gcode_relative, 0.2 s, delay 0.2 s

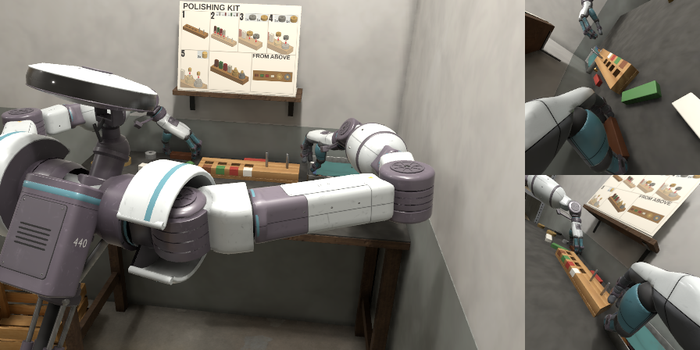R 882 -249 909, 24 29 -93, 60 71 38, 25, tips 21 35 153, 30 80 155, 5 81 154. L 934 290 828, 30 7 -95, -22 98 0, 85, tips 21 -5 153, 30 -110 155, 6 -110 154. Base. Camera -619 -655 1582, 84 33 -43, 37 -93 3

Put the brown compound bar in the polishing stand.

T1 G91 G1 X0.0 Y0.0 Z0.0 A0.0 B0.0 C0.0 S24.8
T2 G91 G1 X-8.6 Y1.3 Z0.5 A-0.3 B0.3 C0.0 S70.2
